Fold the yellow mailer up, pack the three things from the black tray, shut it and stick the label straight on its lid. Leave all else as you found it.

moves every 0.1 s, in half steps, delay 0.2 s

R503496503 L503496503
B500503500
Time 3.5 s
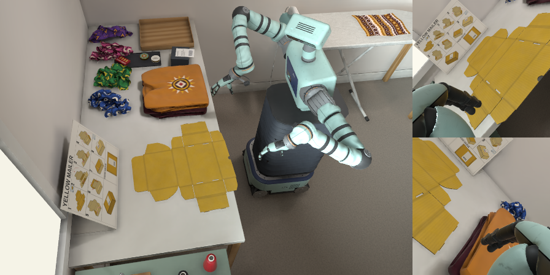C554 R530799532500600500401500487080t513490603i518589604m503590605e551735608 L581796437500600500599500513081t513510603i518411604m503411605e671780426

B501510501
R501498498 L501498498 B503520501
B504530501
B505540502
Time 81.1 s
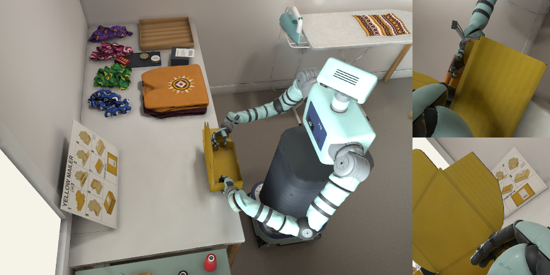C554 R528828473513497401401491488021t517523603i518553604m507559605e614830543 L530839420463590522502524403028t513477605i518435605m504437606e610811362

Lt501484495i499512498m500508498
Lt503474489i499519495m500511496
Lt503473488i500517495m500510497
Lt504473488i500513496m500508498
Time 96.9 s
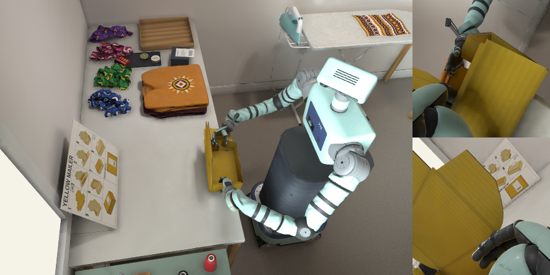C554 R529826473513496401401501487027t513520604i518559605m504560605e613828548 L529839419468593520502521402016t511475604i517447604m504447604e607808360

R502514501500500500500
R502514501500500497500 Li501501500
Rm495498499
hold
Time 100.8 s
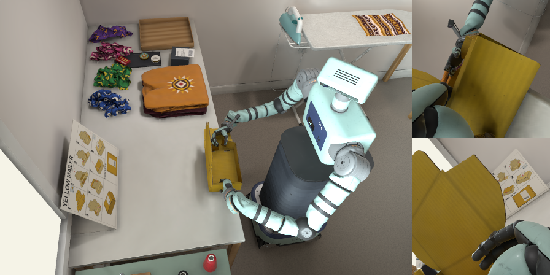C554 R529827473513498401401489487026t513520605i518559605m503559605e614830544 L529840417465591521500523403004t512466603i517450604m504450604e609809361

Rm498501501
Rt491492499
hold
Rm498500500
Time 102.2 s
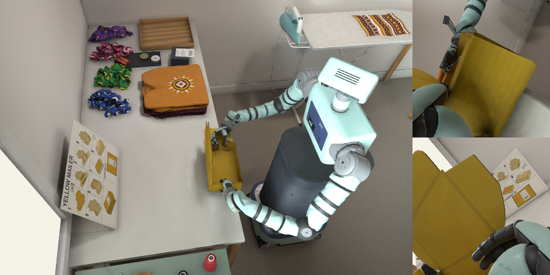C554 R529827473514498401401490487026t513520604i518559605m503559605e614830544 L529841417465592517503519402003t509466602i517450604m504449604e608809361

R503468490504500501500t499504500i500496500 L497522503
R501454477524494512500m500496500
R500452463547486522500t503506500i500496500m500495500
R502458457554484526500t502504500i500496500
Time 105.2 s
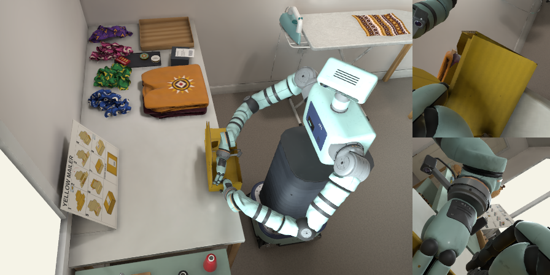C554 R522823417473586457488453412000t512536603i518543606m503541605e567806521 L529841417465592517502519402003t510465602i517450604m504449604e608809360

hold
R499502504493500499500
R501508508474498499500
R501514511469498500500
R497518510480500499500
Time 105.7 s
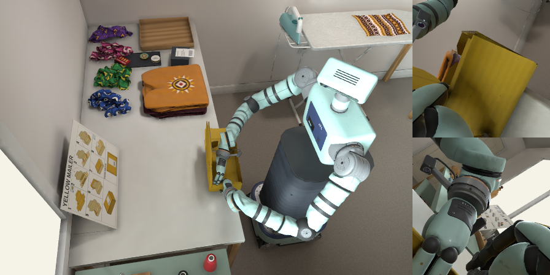C554 R522824418474583450489446417000t512535603i518543606m503540605e568808523 L529841417465592517502519402003t510465602i517450604m504449604e608809360

R498520506t500503499i500496499m500499499
R499524502t501511495i499488495m501495497
R498526499t503519489i498480490m501491494
Rt503514492i497483492m501490495
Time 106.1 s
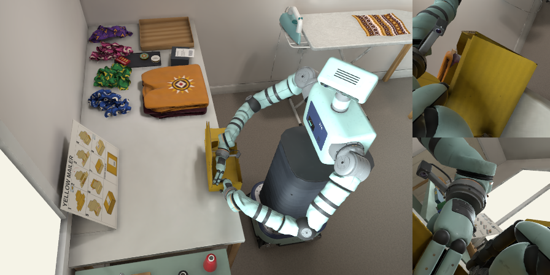C554 R522826419474577442489438422000t512542601i519544606m503542605e570809525 L529841417465592517502519402003t510465602i517450604m504449604e608809360

Rt502509496i497488494m500491496
Rt501504499i499491496m499492497
Rt501499501i500494497m499494498
R496516499504500498500t502497502i500494498m500494498
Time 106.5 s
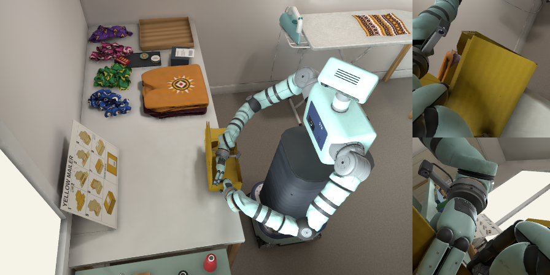C554 R522826419474577442489438422000t511543600i517544606m503544606e570810525 L529841417465592517502519402003t510465602i517450604m504449604e608809361

R494510500507500498500t502497502
R495502503508502499500
R495494503508502499500
R495490506511502499500
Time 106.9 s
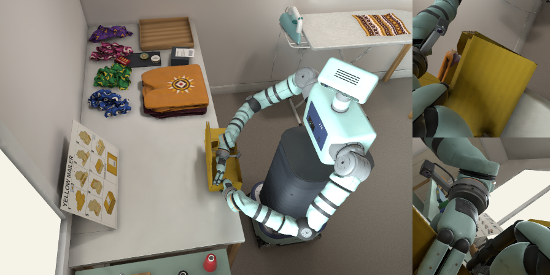C554 R522826418473579445489441420000t512543601i518545606m503543606e570809525 L529841417465592517502519402003t510465602i517450604m504449604e608809360

R497492510518502500500
R499496510523500501500t502502500i499493498m501498499
R499502507t502503499i499492497m501498498
R497506503t502504499m501497498
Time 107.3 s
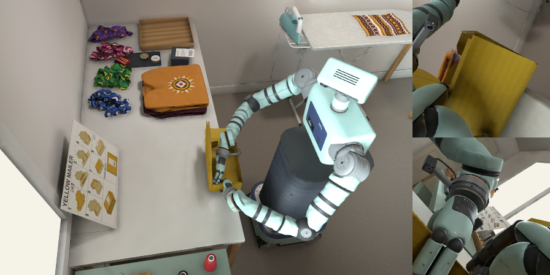C554 R522825420472585456488451414000t512540602i518544606m503541605e568807524 L529841417465592517502519402003t510465602i517450604m504449604e608809360

R499514502501502498500t502502499i499493497m500498498
R499520502t502503499i499492497m500497498
R499526502t501500500i499493498m500496499
R496528502t501497501i499494498m500497499
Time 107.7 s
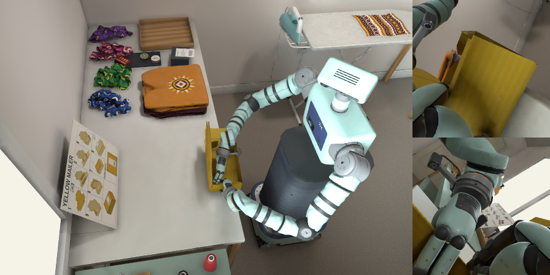C554 R522826421472586457488452413000t512541602i518546606m503542605e568807524 L529841417465592517502519402003t510465602i517450604m504449604e608809360

R496528502
Rt500501500i500489497m501497499
Rt500501500
hold
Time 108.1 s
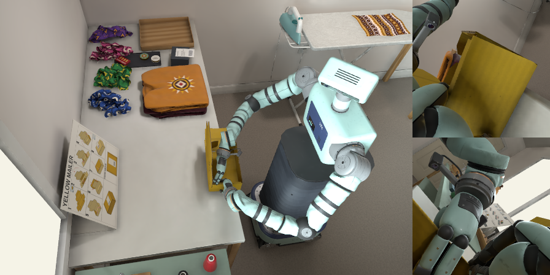C554 R522826421472585456488451414000t514540603i518548607m504540605e568807524 L529841417465592517502519402003t510465602i517450604m504449604e608809361

R496522502
R496514502508500499500
R496504502510500498500
R496496502510502498500
R497492503510502498500
R498496506507500498500
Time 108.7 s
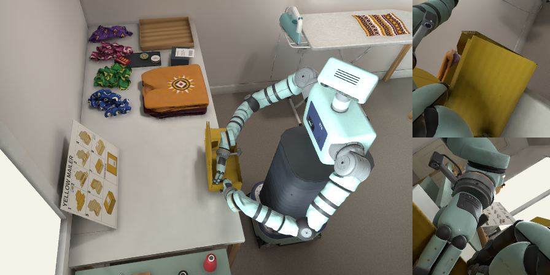C554 R522826421472587458487454412000t514540603i519547607m504540605e567807524 L529841417465592517502519402003t510465602i517450604m504449604e608809360

R498500506504500498500m500500499
R497506503
R499514502t500504499m500498499
R499530502
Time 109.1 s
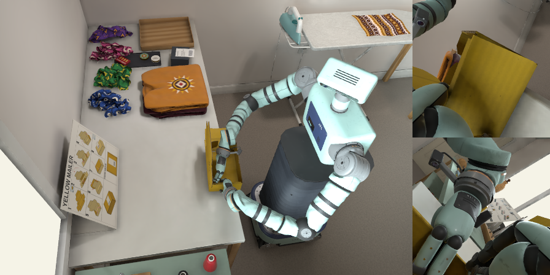C554 R522825421473589463486459410000t513538603i519544606m504539605e566805523 L529841417465592517502519402003t510465602i517450604m504449604e608809360

R499538502t500501500i499494498m500499500
R499540502i499494498
R496538499
hold
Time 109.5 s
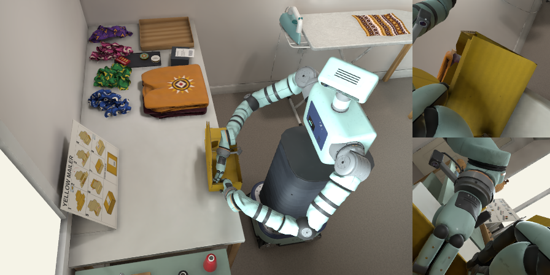C554 R522825422473588461486457411000t513539603i518546607m504539605e567806524 L529841417465592517502519402003t510465602i517450604m504449604e608809361

hold
hold
hold
hold
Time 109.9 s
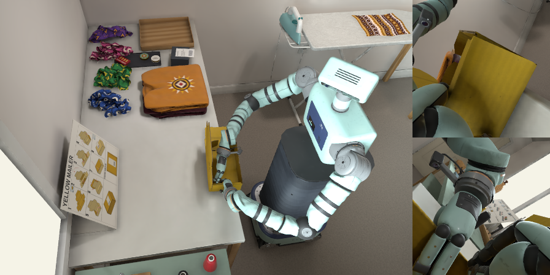C554 R522825422473588461486456411000t513539603i518548607m504539605e567806524 L529841417465592517502519402003t510465602i517450604m504449604e608809361

hold
hold
hold
hold
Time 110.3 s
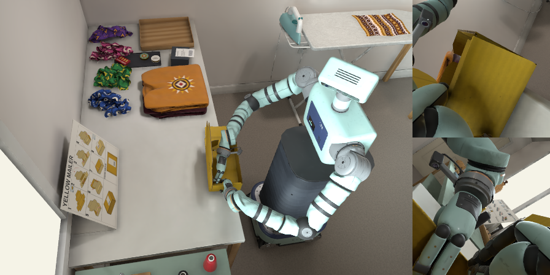C554 R522825422473588461486456411000t514539603i518549607m504539605e567806524 L529841417465592517502519402003t510465602i517450604m504449604e608809361

hold
hold
hold
hold
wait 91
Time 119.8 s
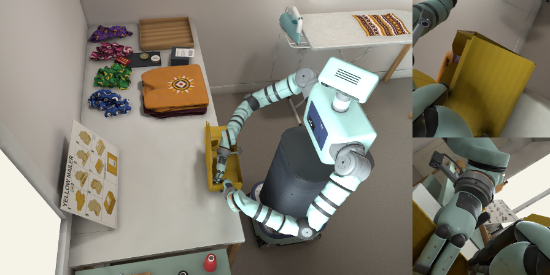C554 R522825422473588461486456411000t514539603i518549607m504539605e567806524 L529841417464592517502519402003t510465602i517450604m504449604e608809361

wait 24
R494534498
R494524498
R496514499
R496504499506498500500
R497494500
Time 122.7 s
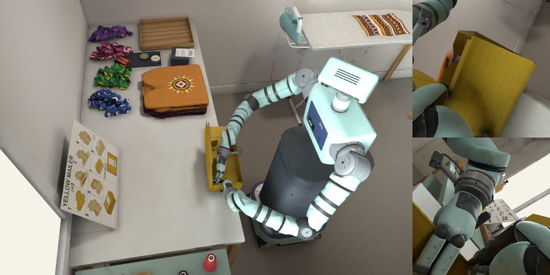C554 R522825422473588461486457411000t514539603i518548607m504539605e567806524 L529841417465592517502519402003t510465602i517450604m504449604e608809361

R497494503503498500500
R497498503t499500500i499494498m500501499
R497506503t499500499
R499514502
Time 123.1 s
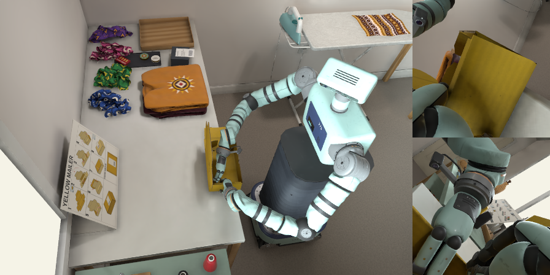C554 R522824422474589463487459410000t513538604i518545606m504539605e566805524 L529841417465592516502518402003t510465602i517450604m504449604e609809360

R500524503t499501499
R499530504
R497522503
hold
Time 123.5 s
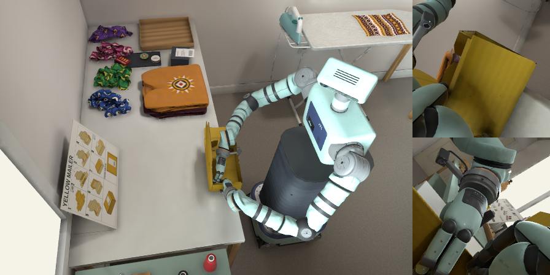C554 R522828422474589463487459410000t513537603i518544606m504540604e567805524 L529841417465592516502518402003t510465602i517450604m504449604e609809360

Rt499501499
hold
R499496502
R499480502t499500500i500496499
R499466502
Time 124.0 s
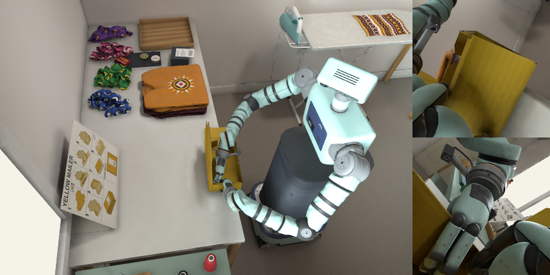C554 R522830423474589463487459410000t513537603i518544606m504540604e567806524 L529841418465592516502518402003t510465602i517450604m504449604e609809360

R500472497
R500488494
R500502494
R498512499i500497499
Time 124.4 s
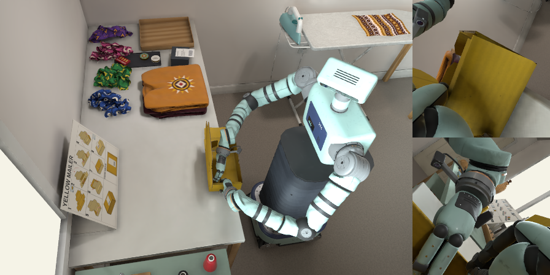C554 R522824422474589463487459410000t513537603i518544606m504540604e566804524 L529841418465592516502518402003t510465602i517450604m504449604e609809360

R499516502
R499522502
R497528500
R497534500
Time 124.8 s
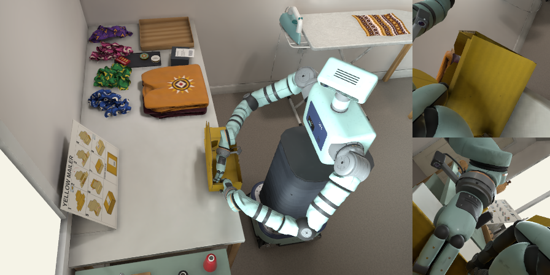C554 R522825422473589462487458410000t513537603i518544606m504540604e566805524 L529841418465592516502518402003t510465602i517450604m504449604e609809360

R497534500
hold
hold
Ri500494498 Lt506479490i500512495m499506497
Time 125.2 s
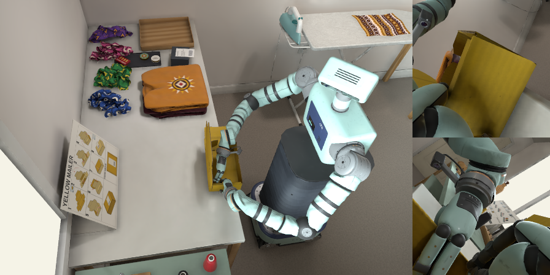C554 R522825422473588461487456411000t513537603i518546606m504540604e567805524 L529841417465592517502519402003t510465602i517450604m504449604e608809361

Lt505486495i500508498m499504499
Lt504491497i501505499m500502500
Lt504494498i501502499m500501500
R496534499 Lt504496499i500501499m500501500
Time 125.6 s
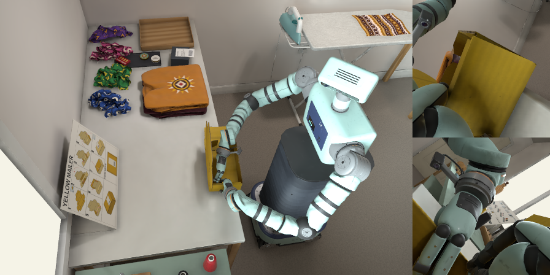C554 R522825422473588460487456411000t513537603i518545606m504540604e567805524 L529841418465592517502519402005t510466602i517449604m503449604e608809361

Lt503497500i500500499
Lt503498500i500499500m500499500
Lt503498500
Lt502498500i500499501
Lt502498500
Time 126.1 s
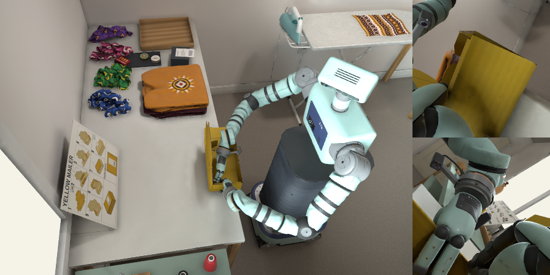C554 R522825422473588460487456411000t513537603i518545606m504540604e567805525 L529841418465592517502519402008t511469604i518448604m503448605e608809361

Lt502498500
Li500499500
Lt502498499
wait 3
Lt501498500
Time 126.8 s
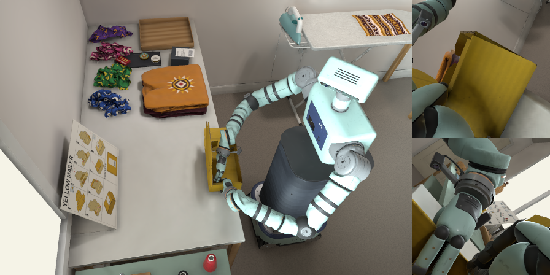C554 R522825422473588460487456411000t513537603i518545606m503541604e567805525 L529842418466592517502519402011t512470604i518446605m503448604e608809361

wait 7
Rm499501500
hold
hold
hold
hold
Rm501499500
hold
Ri500494498
hold
hold
hold
hold
Ri499494498
hold
hold
hold
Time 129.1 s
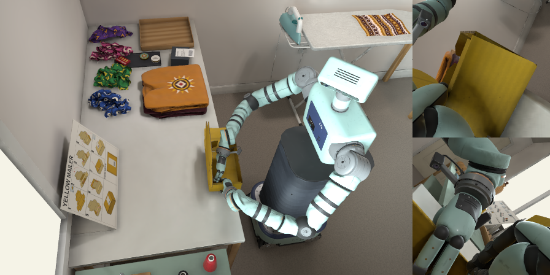C554 R522825422473588460487456411000t513536603i518544606m504540605e567805524 L529842418466592517502519402011t512470604i518446605m503448604e608809361

hold
hold
hold
hold
hold
hold
hold
hold
hold
hold
hold
hold
hold
hold
hold
hold
hold
hold
hold
Rt499502499
hold
hold
hold
hold
hold
hold
hold
hold
hold
Ri500494498
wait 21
Rt499502500
hold
hold
hold
hold
hold
hold
hold
hold
hold
hold
hold
hold
hold
Rt500501499
hold
hold
hold
hold
hold
hold
hold
hold
hold
hold
hold
Rt500502500
hold
hold
hold
hold
hold
hold
hold
hold
Ri500494498
hold
hold
hold
hold
hold
hold
R496522499 L497510497500500500500
R496510499 L497502497498500499500
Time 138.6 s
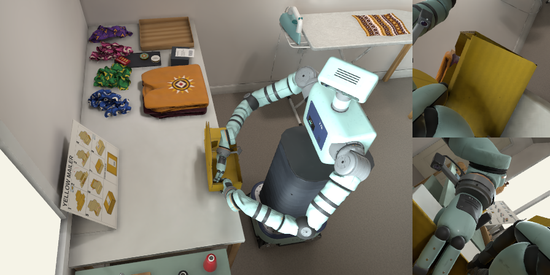C554 R522825422474588460488456411000t513536604i517544606m504540605e567805525 L529842418466592517502519402011t512470604i518446605m503448604e608809361

R496508499 L497500497
Rt499502499
Ri500496499 L500502500500500500500
hold
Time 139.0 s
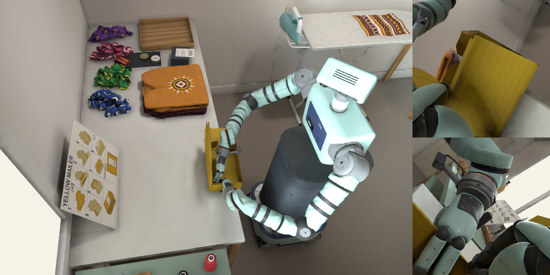C554 R522825422474589462487458410000t513536604i518543606m504540605e566805525 L529841418467593516502518402010t512470604i518446605m503448605e608809360

hold
R500498500500500500500 L500498500
hold
hold
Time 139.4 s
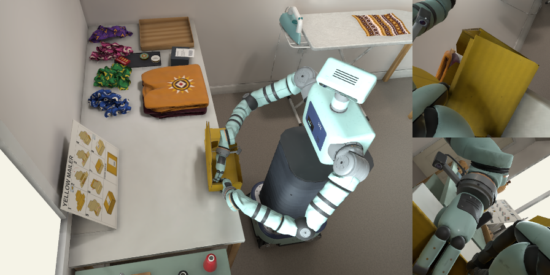C554 R522825422474589462487458410000t513536603i518544606m504540605e566805525 L529841418467593516502518402010t513470604i518446605m503448605e608808360

hold
hold
R506490502502498501500t499502499 L505494504
R506482502504498501500 L506488505500500497500
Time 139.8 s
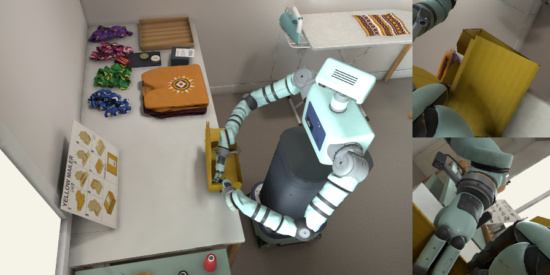C554 R522825422474589462487458410000t513536603i518543606m504540605e566805525 L528841418467593516502518402010t513470604i518446605m503448605e608808360

R506486502
Rt499501499
hold
R502498501
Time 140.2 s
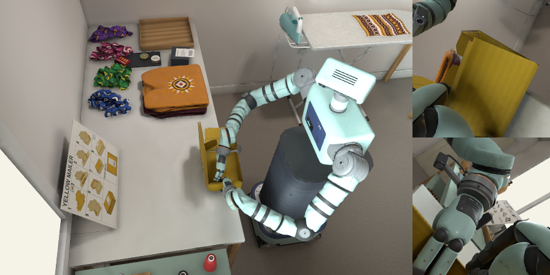C554 R522823422474589464488460409000t512536603i518543606m504540605e565803525 L529840418468593516503518402011t513470604i518446605m503447605e607808360

hold
hold
R504498501 L503496500
R506496500
hold
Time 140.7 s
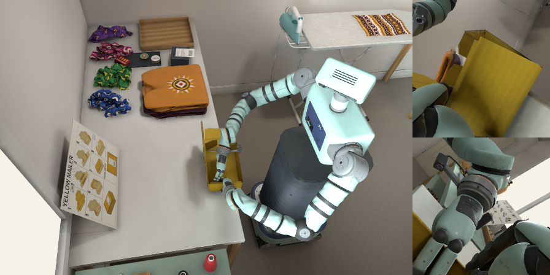C554 R522823422474589464488460409000t512535603i518542606m504540605e565803525 L529840418468593516502518402011t513470604i518446605m503447605e607808360

Ri500498499 L504498501
hold
L502498501
R506488524496500502500t499501500i500501500m500502500
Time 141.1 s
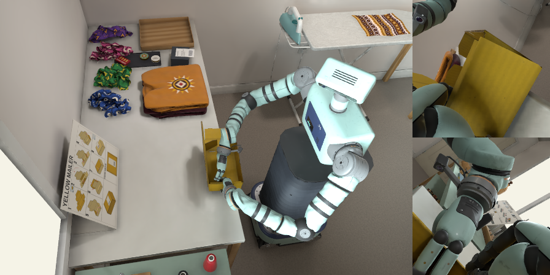C554 R523822422474589464488460409000t512535603i518542605m504540604e565803525 L529840418468593516502518402011t513470604i518446605m503447605e608808359

R514466570490500502500t499492501i501510502m499509501
R520458596482506490500t499482501i502518502m499518502
R520468591475516468500t500479501i501522501m500519501
R515482571471522451500t500485500i499517500m500513500
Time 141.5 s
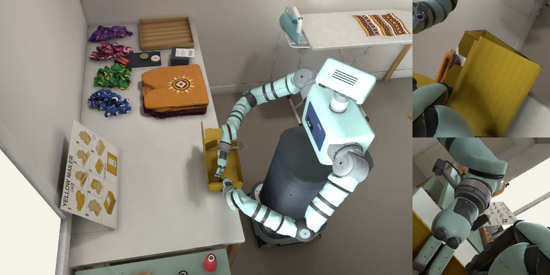C554 R524819428473588461488457411000t512533603i518542605m504543605e566804532 L529840418468593516502518402011t513470604i518446605m503447605e608808359

R510490556470524446500i499510498m500509499
R511494549470526446500t501498500
R512496547470526446500
R511496549470526443500i499500500e545522531
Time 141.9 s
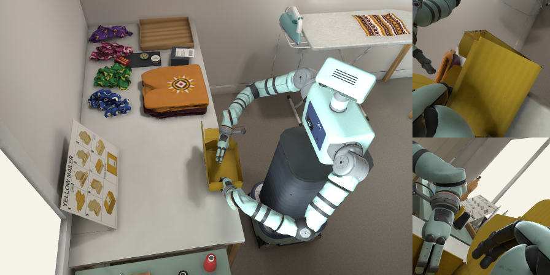C554 R527815444493584446460448424036t511514604i518563607m503562605e574806548 L529840418468593516502518402011t513470604i518446605m503447605e608808359

R511498549470526443500t500501500
R512500547470526446500t501501500
R512500547469526447500
R509508548464524450500
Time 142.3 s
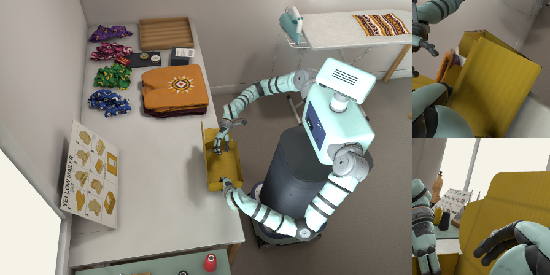C554 R530814456515565426423461450038t512514604i518564606m503564605e587811557 L529840418468593516502518402011t513470604i518446605m503447605e608808359

R507518548454524458500
R502530547448526466500e584550491
R499536547447526470500e595564460
R499544538451522477500
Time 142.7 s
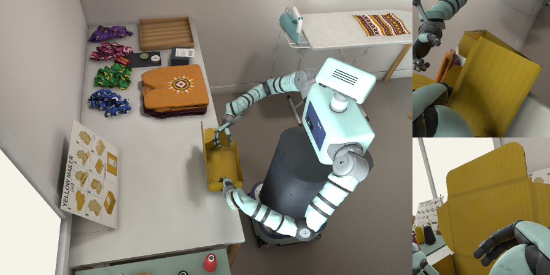C554 R531816466518533407405481475037t513514604i518564606m503564605e602818561 L529840418468593516502518402011t513470604i518446605m503447605e608808359

R500552521462512486500
R501544508474506493500
R502522501487502500500
hold
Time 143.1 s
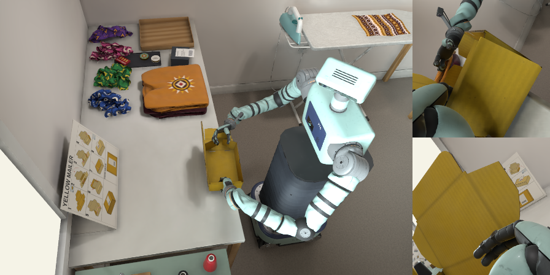C554 R530825473508500400401491492037t513514604i518564606m503564605e617830547 L529840418468593516502518402011t513470604i518446605m503447605e608808359

R501502498
Rt499501500
hold
Rt499504500i500496500m499496500
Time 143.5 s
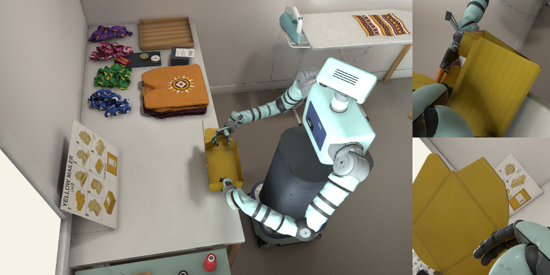C554 R530826473508496400401490493037t514514604i518564606m504564605e618830545 L529840418468593516502518402011t513470604i518446605m503447605e607808360

R501504498t499510499i500492499m499497500
Rt501521495i500485497m499493499
R501504498t502528490i500481494m499490497
R501506498t501518494i500489497m499492498
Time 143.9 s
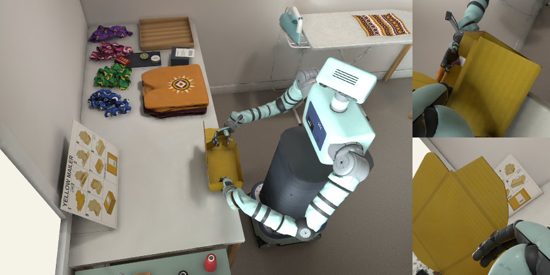C554 R530826473507497400401490493021t514524603i518556605m504560605e618830545 L529840418468593516502518402011t513470604i518446605m503447605e607808360

R501506498t498485504i500510502m499503501
Rt498479506i500513503m499508503
Rt497477505m499509503
Rt497483502m498507502
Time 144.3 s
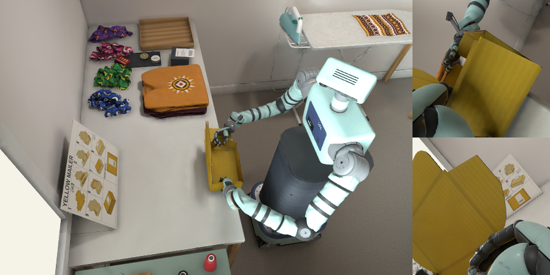C554 R530827473507497400401490493015t515528603i518556604m504557605e618830545 L529840418468593516502518402011t513470604i518446605m503447605e607808360

Rt496487501
R501498498500500500500t495490500m498503500
R501498498t495494500
Rt496498499m498501499
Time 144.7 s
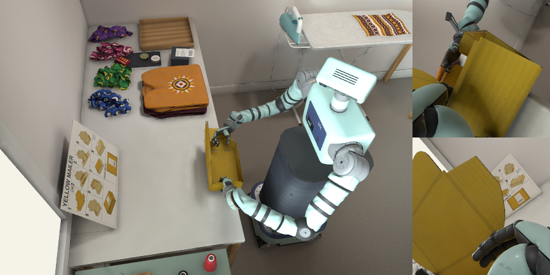C554 R530827474508498400401491493035t514513605i518560605m504563606e617830546 L529840418468593516502518402012t513470604i518446605m503447605e607808360

Rt497501499m498500499
Rt498502499m499499499
Rt498503500m499499500
R501504493t498503500
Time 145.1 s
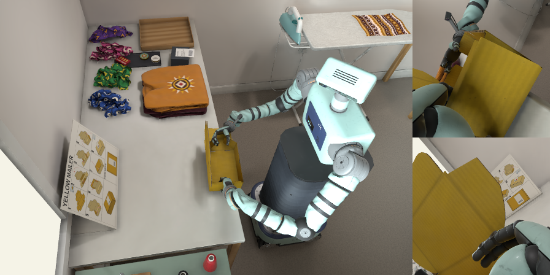C554 R530826474507497400401490493035t512513604i518560605m503562605e618830546 L529840418468593516502518402012t513470604i518446605m503447605e607808360

R499510489498498499500t498504500m499499500
R499510489497498497500
R502510491t498502500m499500500
hold
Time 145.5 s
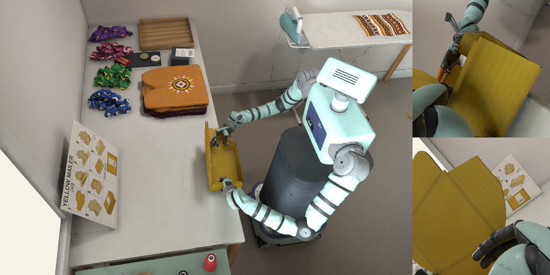C554 R530827473508497400401491493029t513518605i518560605m504560605e617830545 L530839418468593516502518402012t513470604i518446605m503447605e607808360

hold
Rt496499499
hold
R500506494497500500500t495498499
R500506494498500506500t495496500m497501500
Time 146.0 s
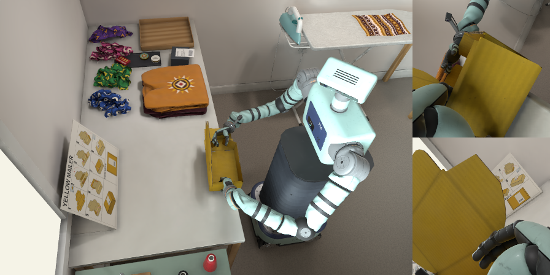C554 R530827473508497400401491493026t514521604i518560605m504560605e617830545 L530840418468593516502518402012t513470604i518446605m503447605e607808360

R501504493498498509500
R502502494498498509500t495496500
R502502494496500507500m498502500
Rt494496500
